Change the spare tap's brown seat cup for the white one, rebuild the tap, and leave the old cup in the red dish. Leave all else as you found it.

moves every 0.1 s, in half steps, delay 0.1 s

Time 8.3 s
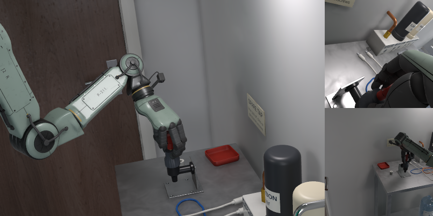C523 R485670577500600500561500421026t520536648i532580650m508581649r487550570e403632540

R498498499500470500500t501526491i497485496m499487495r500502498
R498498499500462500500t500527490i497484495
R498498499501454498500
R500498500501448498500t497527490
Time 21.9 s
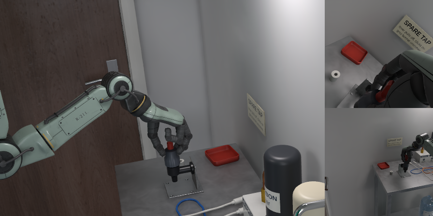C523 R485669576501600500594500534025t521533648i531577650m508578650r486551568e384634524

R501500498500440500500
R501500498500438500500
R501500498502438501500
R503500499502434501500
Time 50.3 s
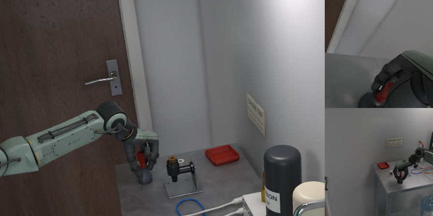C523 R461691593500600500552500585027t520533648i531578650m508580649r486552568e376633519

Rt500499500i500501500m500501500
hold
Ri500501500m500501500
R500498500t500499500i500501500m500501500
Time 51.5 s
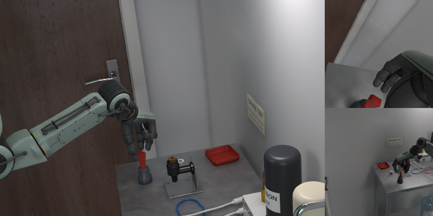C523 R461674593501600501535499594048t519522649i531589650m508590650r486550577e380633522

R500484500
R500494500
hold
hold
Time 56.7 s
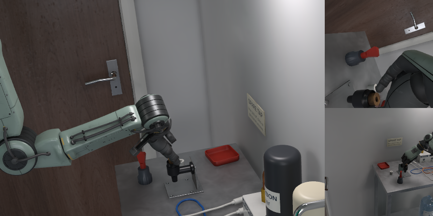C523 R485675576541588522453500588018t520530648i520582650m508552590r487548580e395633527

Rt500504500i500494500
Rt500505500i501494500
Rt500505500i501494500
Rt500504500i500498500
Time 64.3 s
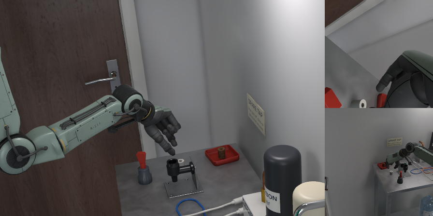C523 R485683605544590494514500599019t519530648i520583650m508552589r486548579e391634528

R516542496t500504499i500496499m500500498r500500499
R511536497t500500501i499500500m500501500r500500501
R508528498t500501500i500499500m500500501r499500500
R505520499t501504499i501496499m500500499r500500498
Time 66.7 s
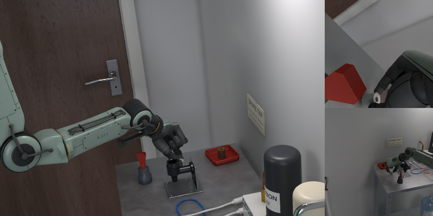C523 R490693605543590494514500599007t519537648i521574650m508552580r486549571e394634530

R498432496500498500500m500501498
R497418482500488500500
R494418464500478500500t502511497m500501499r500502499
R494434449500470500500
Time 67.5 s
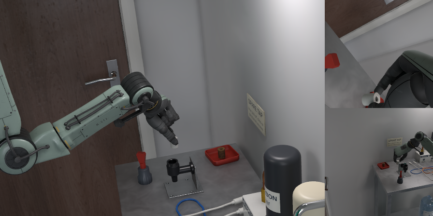C523 R487667591544590507485500599007t520537648i521574650m508554576r486552568e393634528

R493482439497464501500
R493496446497470501500
R495508459499476502500
R497522477499486502500
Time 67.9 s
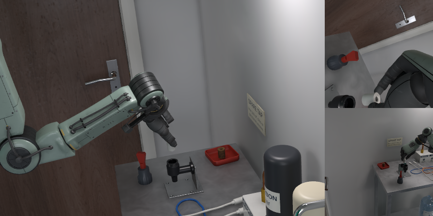C523 R485664579541590517460500592007t520537648i521574650m508554576r486552568e397633528

R500526493
R500518500
hold
hold
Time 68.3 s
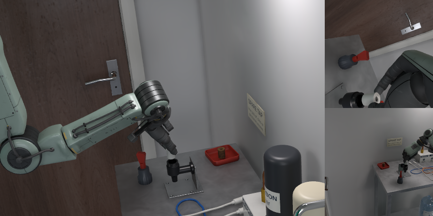C523 R485668576539590520454500589007t520537648i521574650m508554576r486552568e398633528

hold
R502506501
R503514502
R503516502
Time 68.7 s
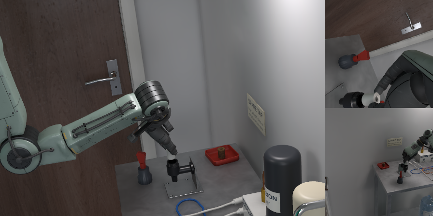C523 R485669576539590519454500589007t520537648i521574650m508554576r486552568e398633528

R502516501
R500516500
R498520499
R500520500
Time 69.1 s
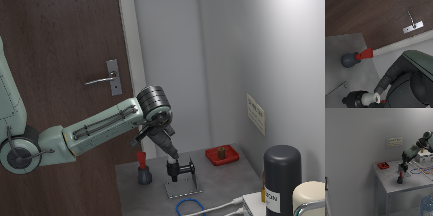C523 R485672577539590519454500589007t520537648i521574650m508554576r486552568e397633528

R500518500
hold
hold
hold
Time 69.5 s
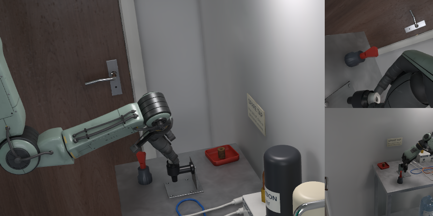C523 R485676576539590520455500589007t520537648i521574650m508554576r486552568e397633528

Ri501491498
Rt501505500i501499501m500499504
Rt500489503i501514503m499496523r500499502
Rt500469503i502533503m497518558r500498505
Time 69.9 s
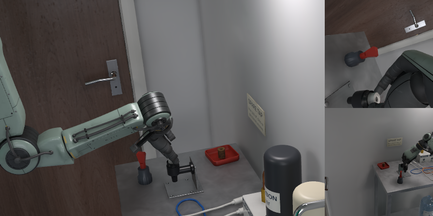C523 R485675576539590519455500589008t520537649i521574650m508553577r486552568e397633528

Rt499462500i505539500m498562565r500497508
Rt500463496i507532496m501566543r500499507
R500500500t500477496i507519496m502544513r500499506
Rm502520500r500499504
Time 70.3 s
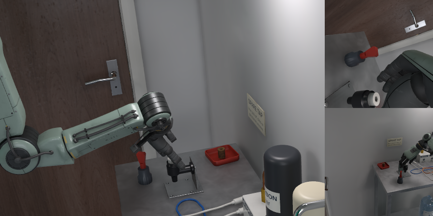C523 R485676577539590519454500589089t519499650i526612653m506603649r486549575e397633528

Rm501512500r500499503
hold
R500496500t500502500i500498500m500494500
R500488500t500505501i500494500m500488500
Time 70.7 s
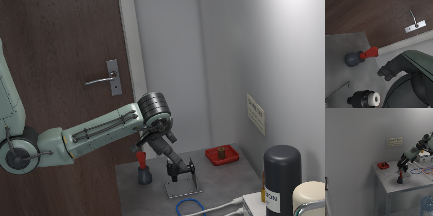C523 R485676577539590519454500589115t519487647i531623650m508625650r487548580e397633528

R499476502t500508501i500492500m500488500
R493460503501502503500t500510501i500492499m500490500
R480456509501506505500t500511500i500492499m500490500
R453474523504512512500t500511500i500491500m500490500
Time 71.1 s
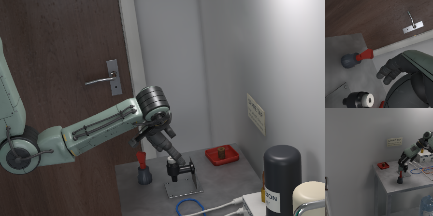C523 R484669577538590519456500590093t520498649i530612650m508609650r486548580e396633528

R431494533508516517500t500510500i500491500m500490500
R421504536510520518500t500510500i500490500m500490500
R424508536508520517500t500511500i500489500m500495500
R437508530507516516500t500510500i501496500m500496500
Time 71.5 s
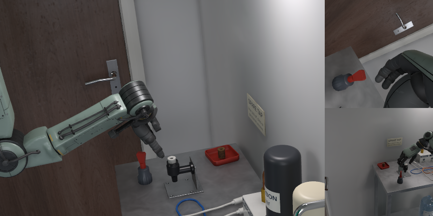C523 R471668583531593519467491594071t520509649i530601650m508597650r487548580e387634526

R451506522506512513500t500503500i500496500
R467504515505508508500t500503500
R478504510504504505500t500501500m500499500r500500499
Rt500499500r500500499
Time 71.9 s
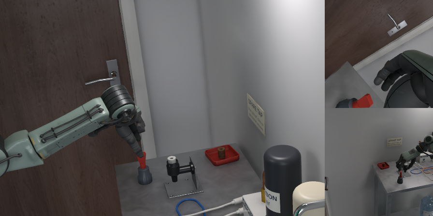C523 R459669588524595520477485596058t520517649i530594650m508594650r486548580e377633523

Rt500501500r501500500
Rr500500501
hold
R500502500499500502500t500502500i500497500m500498500
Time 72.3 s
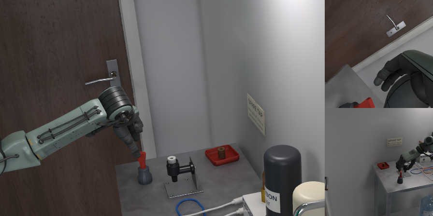C523 R458669589523595521478484596056t520518649i530594650m508593650r487548580e376633522

R501506503498502503500t500505500i500495500m500496500
R504514505496504507500i500498500m500498500r500500499
R509524508492508509500t499500500i500499500
R513532510490510513500t500501500i500499500m500499500
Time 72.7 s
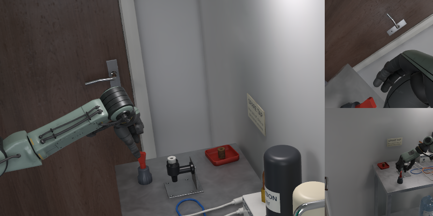C523 R458671589521596519480485597048t520523649i530590650m508590650r487548580e377633523

R514540511487512518500t500506499i500496499m500497499r500500499
R514546511486514519500t500501500i500499500m500500501r500500501
R513546510487514518500m500500501r500500501
R509546508488512516500t500498500
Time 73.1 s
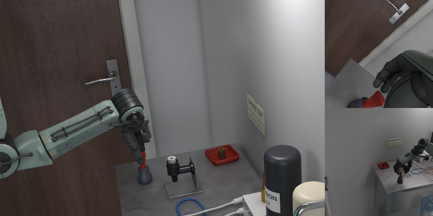C523 R461680591510599508490493599043t520526648i530588650m508589649r487548579e384634525

R505542503490510513500
R503536502495506509500
R502528501498504503500
R500520500
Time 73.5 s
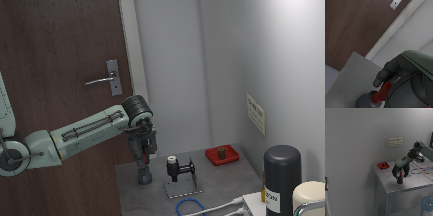C523 R462689592500600500498500600046t519524648i530589650m508589650r487548580e389634527

R498510499500500500500
hold
hold
Rt500502501i500497500m500497500
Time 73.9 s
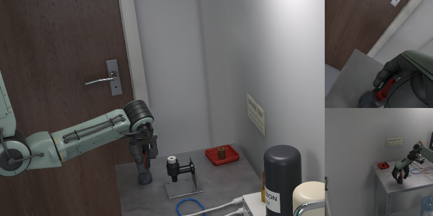C523 R462692592499600500499500600046t519524648i530589650m508589650r487548580e389634527

Rt500505501i500495500m500494500
Rt500505500i500494500m500494500
Rt500506500i500494500m500494500
Rt500506500i500494500m500494500
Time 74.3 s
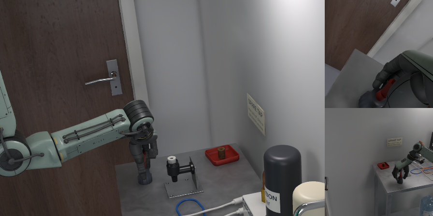C523 R462692592500600500499500600037t520528649i530584650m508584650r487548580e389634527

Rt500505500i500494500m500494500
Rt500502499i500499499m500498499
Rt500509498i500496499m500496498r500500498
Rt501517496i499494498m500493497r500500496
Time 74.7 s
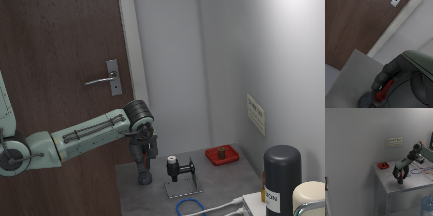C523 R462692592500600500499500600030t520530649i530579650m508579651r487548580e389634527

Rt502521494i499491497m500491496
Rr500500496
Ri499490498m499490497r500500497
Rm499490497r500500497
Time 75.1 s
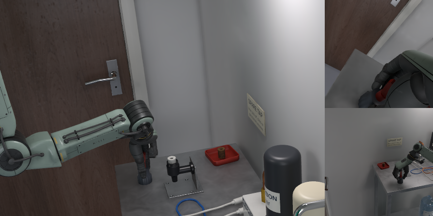C523 R462692592500600500499500600027t520533649i531579649m509579650r487548575e389634527

Rr500501497
hold
R500496500r500501497
R500486500
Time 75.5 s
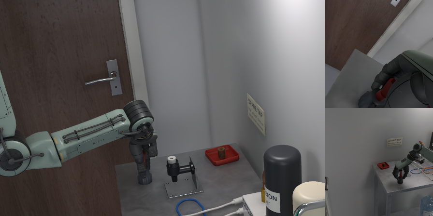C523 R462692592500600500499500600026t520533648i531579650m508579650r487549572e389634527

R500470500i498489497r500501497
R500452500
R504438498
R514422492500498500500t501519495i499489497r500501499
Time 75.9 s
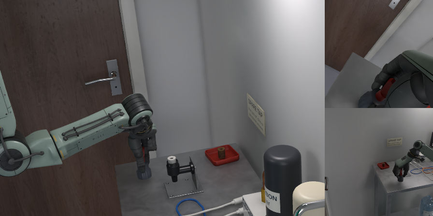C523 R462686592500600500499500600027t520533648i531579650m508579650r486550568e389634527

R526416485
R539420475499496502500
R552430464499494502500
R564444457499494502500
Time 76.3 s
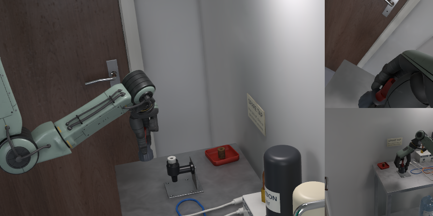C523 R467668589500600500497500600027t520533649i531579650m508579650r486551567e395633529

R570460454499492502500
R569484453499488502500
R559504461498484499500
R535518477498482499500
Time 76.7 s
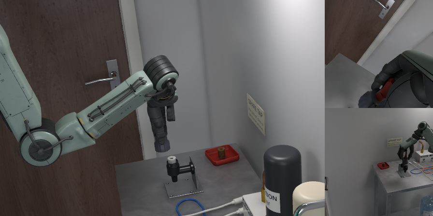C523 R481659579499600500490500600026t520533649i531579650m508579650r486551567e411631531

R511520493500482500500
R500516500500486500500
R497510501498490499500
R500504500
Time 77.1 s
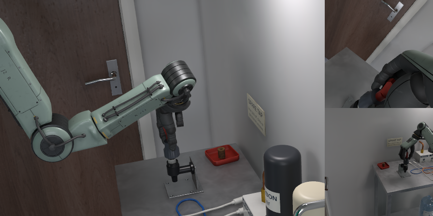C523 R486663576499600500478500597026t520533649i531579650m508579650r486551567e417629532

hold
hold
hold
R498508499500496500500
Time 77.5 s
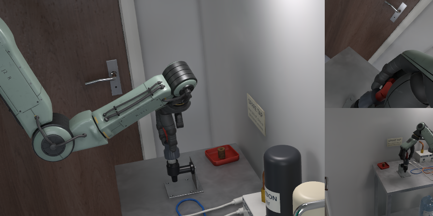C523 R486664576500600500476500597026t520533649i531579650m508579650r486551567e417629532

R498514499501494498500
R498516499501492498500
R498516499500490500500
R500516500500490500500
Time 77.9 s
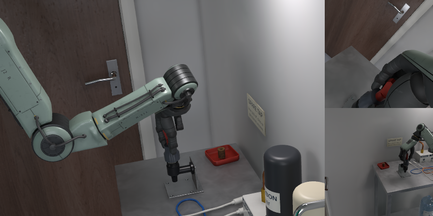C523 R486666576500600500472500596026t520533649i531579650m508579650r486551567e417629532

R500514500500492500500
hold
hold
R500502500500510500500
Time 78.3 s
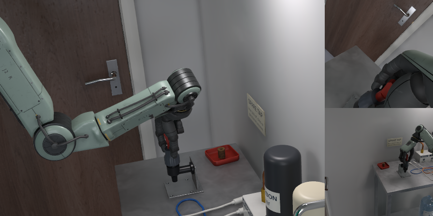C523 R486669576500600500466500594026t520533649i531579650m508579650r486551567e418629532

R500502500500524500500
R500502500500540500500
R498502499500554500500
R500502500500568500500
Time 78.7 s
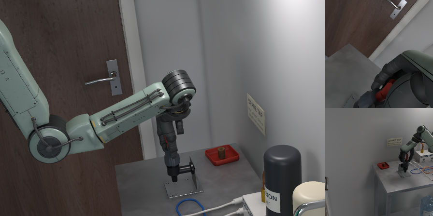C523 R486669576500600500483500598026t519533649i531579650m508579650r486551567e414630531

R499502502500580500500
R499502502498582499500
R499502502499578497500
R500502500501572498500
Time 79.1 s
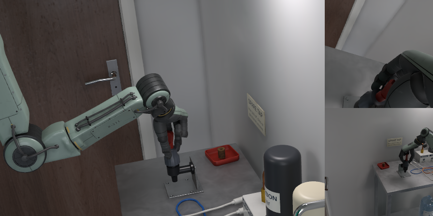C523 R485669576499600500537500593026t519533649i531578650m508579650r486551567e398633528

R500502500501566498500
R500502500500562500500
R499502502500560500500
R499502502498560499500
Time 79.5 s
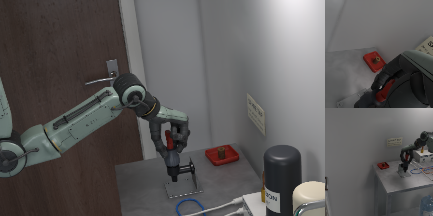C523 R485669576499600500578500563026t519533649i531578650m508579650r486551567e387634526

R500502500498560499500
R502502501500558500500
R502502501500558500500
R502502501498560499500
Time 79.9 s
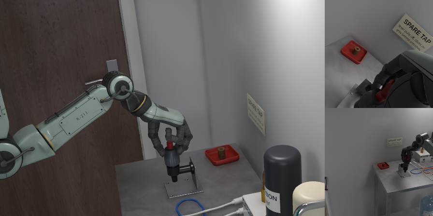C523 R485669576500600500597500523026t519533649i531578650m508579650r486551567e384634524

R501502503498564499500t504520495i498490497
R502502501500568500500
R502502501499572502500
R502502501499578502500
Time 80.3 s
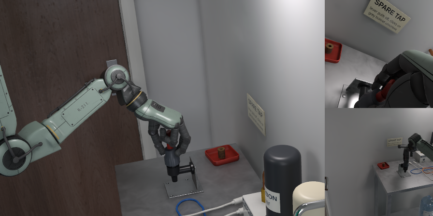C523 R485669576501600501597499475027t519533649i531578650m508578650r486551567e389634527

R502502501499576502500
R502502501499570502500
R502500501499550502500
R502500501499524502500
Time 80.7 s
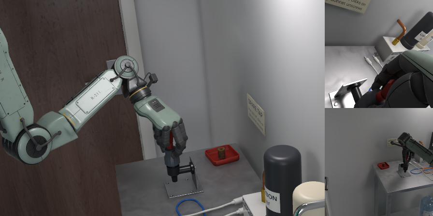C523 R485669576501600501569500427027t519532649i531578650m508578650r486551567e400632538

hold
hold
Rt503515496i499492498m500493497
R502502501500498500500t501505499i500497499m500498499
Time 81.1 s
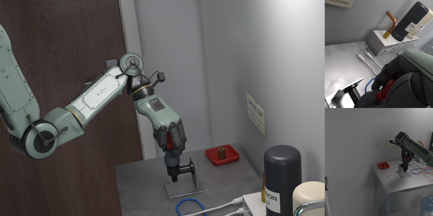C523 R485669576500600500561500420027t519532649i531578650m508578650r486551567e403632540

Rt500499500i500501500m500501500
R501502503500498500500
Ri500501500m500501500
R500500500500494500500t500499500i500501500m500501500
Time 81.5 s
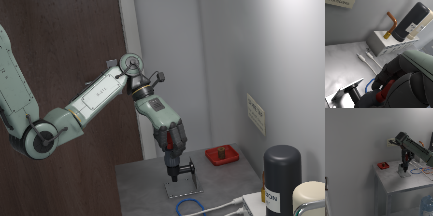C523 R486669576500600500561500421030t519531649i531579650m508580650r486551567e403632540

R500500500500472500500t500497500i500503500m500503500
R498500499500448500500t500495500i500505500m500506500r500499503
R498500496500432500500t501497500r500497507
R498500496500424500500m500502500r500497508
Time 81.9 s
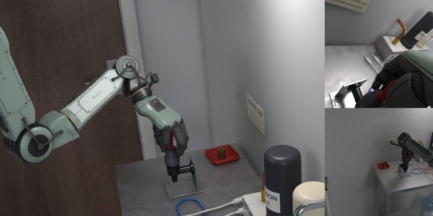C523 R486670577500600500581500441038t519527649i531584650m508585650r487550569e396633533

R498500499500424500500r500499507
R500500500501428498500r500500505
R500498500501434498500
R501498498501438498500t500501500r500500502
